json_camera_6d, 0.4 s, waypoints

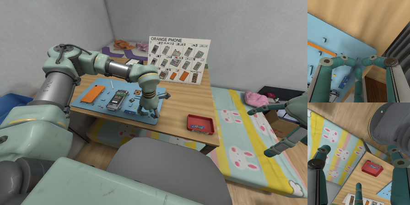R 377 95 320, 0 66 75, -97 -20 17, 142, tips 0 -82 147, 71 41 147, -71 41 147. L -20 63 558, 0 66 75, 69 54 -48, 16, tips 0 16 133, 14 -8 132, -14 -8 132. Base. Camera 501, 0 -66 -75
{"right": {"position": [0.377, 0.095, 0.320], "rotation": [-0.261, 0.722, -0.641, -0.965, -0.195, 0.173], "gripper": 0.142, "thumb": [0.000, -0.082, 0.147], "index": [0.071, 0.041, 0.147], "middle": [-0.071, 0.041, 0.147]}, "left": {"position": [-0.020, 0.063, 0.558], "rotation": [0.724, -0.520, 0.453, 0.689, 0.542, -0.481], "gripper": 0.016, "thumb": [0.000, 0.016, 0.133], "index": [0.014, -0.008, 0.132], "middle": [-0.014, -0.008, 0.132]}, "base": [0.000, 0.000, 0.000]}

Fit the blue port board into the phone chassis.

{"right": {"position": [0.377, 0.095, 0.319], "rotation": [-0.261, 0.721, -0.641, -0.965, -0.194, 0.174], "gripper": 0.142, "thumb": [0.000, -0.082, 0.147], "index": [0.071, 0.041, 0.147], "middle": [-0.071, 0.041, 0.147]}, "left": {"position": [-0.125, 0.049, 0.577], "rotation": [0.989, 0.110, -0.095, -0.146, 0.741, -0.656], "gripper": 0.016, "thumb": [0.000, 0.017, 0.133], "index": [0.014, -0.008, 0.133], "middle": [-0.014, -0.008, 0.132]}, "base": [0.000, 0.000, 0.000]}
